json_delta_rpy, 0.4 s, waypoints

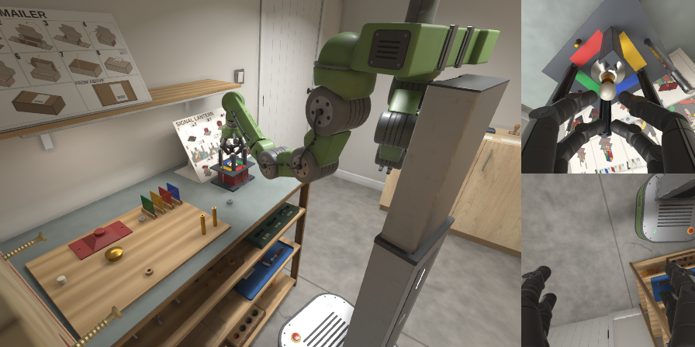R 164 -463 89, 0 0 -100, 0 100 0, 126, tips 18 -74 147, 18 74 147, -18 74 147, -18 -74 147. L 644 113 154, 33 -18 -93, 47 88 0, 23, tips 19 19 147, 18 -20 147, -18 -10 144, -18 11 144. Base. Camera -272 745 635, 66 -58 -48, -65 -76 3

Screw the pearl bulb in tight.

{"right": {"position": {"x": -0.2, "y": 0.0, "z": 0.0}, "index": {"index_x": 0.0, "index_y": -0.1, "index_z": 0.0}, "middle": {"middle_x": 0.0, "middle_y": -0.1, "middle_z": 0.0}}, "left": {"position": {"x": 1.6, "y": 7.1, "z": 15.5}, "rotation": {"roll": 0.0, "pitch": 0.1, "yaw": 31.1}, "grip": 0.22, "thumb": {"thumb_x": 0.0, "thumb_y": 3.1, "thumb_z": 0.0}, "index": {"index_x": 0.0, "index_y": -2.0, "index_z": 0.0}, "middle": {"middle_x": 0.0, "middle_y": -10.0, "middle_z": 2.0}, "ring": {"ring_x": 0.0, "ring_y": 10.3, "ring_z": 2.6}}, "base": {"forward": -0.1, "left": -0.2, "turn_left": 0.0}}
